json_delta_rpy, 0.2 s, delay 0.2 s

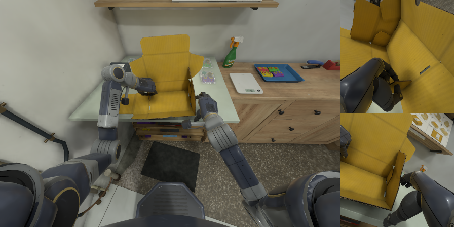R 468 -117 66, 52 13 -84, 85 -9 51, 95, tips 15 -9 124, 20 101 125, 4 102 125, -12 103 122, -28 102 103. L 586 126 34, 41 6 -91, -15 99 -1, 0, tips 15 -35 106, 20 -49 107, 7 -46 59, -10 -43 56, -22 -41 51. Base. Camera 101 0 507, 60 1 -80, 2 -100 0

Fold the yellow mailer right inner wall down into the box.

{"right": {"position": {"x": -0.5, "y": -0.1, "z": 0.5}, "rotation": {"roll": -0.3, "pitch": -0.4, "yaw": -0.2}, "grip": 1.00}}
